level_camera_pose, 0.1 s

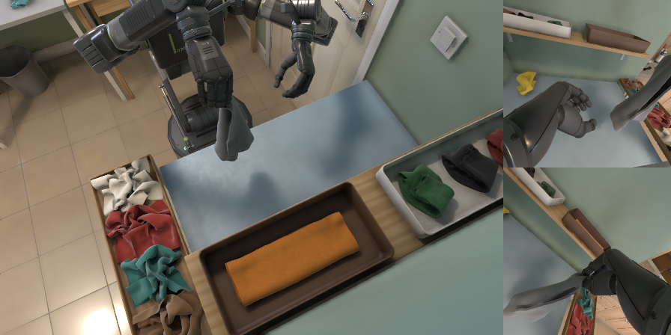R -84 588 422, -1 96 -27, 48 -24 -85, 0, tips 16 43 125, 24 53 127, 2 49 126, -12 46 122, -28 49 109. L 67 732 561, -60 66 -45, -59 1 81, 26, tips 15 -27 124, 21 -67 125, 4 -67 125, -12 -68 122, -27 -70 109. Base. Camera 1043, -3 92 40, 100 3 0
R479647356499596473548476415000t500500500i500500500m500500500r500500500l500500500 L517683390440566455441501581026t500500500i500500500m500500500r500500500l500500500 B500500500

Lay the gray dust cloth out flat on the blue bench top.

Rt503530485i495481491m503490495 L509684388436560452440501580026
